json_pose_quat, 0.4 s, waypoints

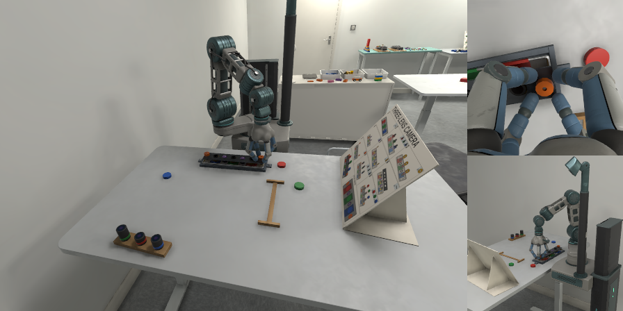R 330 79 52, 0 0 -100, 83 55 0, 36, tips 0 -28 158, 27 0 158, 0 28 157, -27 0 157. Base. Camera 1165 189 568, -82 -23 -52, -23 97 -7
{"arm": {"position": [0.330, 0.079, 0.052], "rotation": [0.000, 0.474, 0.881, 0.000], "gripper": 0.036, "thumb": [0.000, -0.028, 0.158], "index": [0.027, 0.000, 0.158], "middle": [0.000, 0.028, 0.157], "ring": [-0.027, 0.000, 0.157]}, "base": [0.000, 0.000, 0.000]}

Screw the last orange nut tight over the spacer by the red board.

{"arm": {"rotation": [0.002, 0.057, 0.998, 0.001], "thumb": [0.000, -0.027, 0.157], "ring": [-0.028, 0.000, 0.157]}}
